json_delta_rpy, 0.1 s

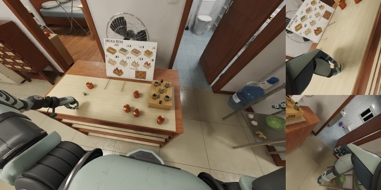R 345 -459 288, 1 -1 -100, 100 -4 1, 81, tips 13 -10 103, 18 89 104, 3 90 105, -11 90 102. L 346 526 37, 0 1 -100, -92 39 1, 6, tips 12 -27 105, 13 -54 106, 5 -36 62, -8 -34 55. Base. Head 11 54. Camera 124 15 614, 57 11 -81, 19 -98 0

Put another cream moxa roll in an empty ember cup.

{"left": {"position": {"x": 0.0, "y": -0.3, "z": 1.1}, "grip": 0.00, "ring": {"ring_x": 0.0, "ring_y": 0.0, "ring_z": -1.1}}}
